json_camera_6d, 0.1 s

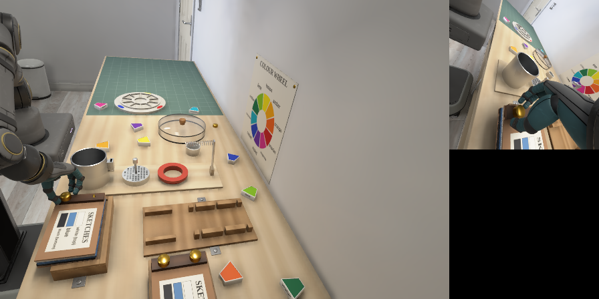R -377 107 623, -13 84 53, 38 -45 80, 29, tips 13 18 104, 20 61 105, 5 60 105. Base. Camera 1350, 13 -83 -54
{"arm": {"position": [-0.377, 0.107, 0.623], "rotation": [-0.914, -0.311, 0.263, 0.385, -0.452, 0.805], "gripper": 0.029, "thumb": [0.013, 0.018, 0.104], "index": [0.020, 0.061, 0.105], "middle": [0.005, 0.060, 0.105]}, "base": [0.000, 0.000, 0.000]}

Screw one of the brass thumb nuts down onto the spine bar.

{"arm": {"position": [-0.378, 0.107, 0.623], "rotation": [-0.953, 0.040, -0.300, -0.271, -0.554, 0.787], "gripper": 0.019, "thumb": [0.013, 0.023, 0.104], "index": [0.020, 0.056, 0.105], "middle": [0.006, 0.056, 0.105]}, "base": [0.000, 0.000, 0.000]}
